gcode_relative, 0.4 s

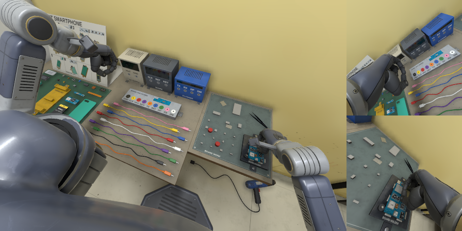R 434 -216 23, 6 0 -100, 100 -1 6, 0, tips 17 40 107, 19 52 108, 6 43 74, -10 40 66, -21 39 59. L 390 393 236, 0 0 -100, -100 0 0, 0, tips 17 -41 104, 20 -53 106, 6 -45 61, -10 -43 54, -22 -42 49. Base. Camera 98 27 567, 52 21 -83, 37 -93 0

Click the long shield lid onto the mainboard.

T1 G91 G1 X-1.2 Y0.3 Z-14.5
T1 M100 (thumb) 1.6 13.9 -8.1
T1 M100 (index) 2.7 -12.4 -8.4
T1 M100 (middle) 0.9 -0.4 -4.9
T1 M100 (ring) 0.2 0.9 -3.3
T1 M100 (little) -0.6 1.0 -3.4
T2 G91 G1 X-0.3 Y0.2 Z0.1 A0.0 B0.0 C0.0 S0.1
T2 M100 (thumb) 4.0 -19.5 -12.2
T2 M100 (index) 4.4 17.6 -12.4
T2 M100 (middle) 0.0 1.1 6.6
T2 M100 (ring) 0.2 2.1 5.0
T2 M100 (little) 0.7 2.0 4.2
